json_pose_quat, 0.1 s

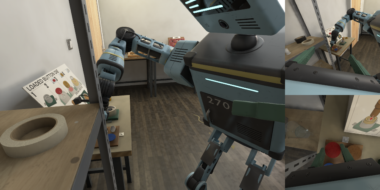R 557 -338 49, 40 -6 -92, -17 -98 -1, 49. L 407 145 314, 20 -97 -17, -90 -12 -42, 110. Base. Camera 682 225 449, -53 -75 -40, -80 59 -5
{"right": {"position": [0.557, -0.338, 0.049], "rotation": [0.014, 0.975, -0.086, 0.206], "gripper": 0.049}, "left": {"position": [0.407, 0.145, 0.314], "rotation": [0.289, 0.474, -0.598, 0.578], "gripper": 0.110}, "base": [0.000, 0.000, 0.000]}

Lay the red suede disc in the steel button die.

{"right": {"position": [0.530, -0.360, 0.066], "rotation": [0.022, 0.973, -0.107, 0.203], "gripper": 0.045}, "left": {"position": [0.406, 0.145, 0.314]}}
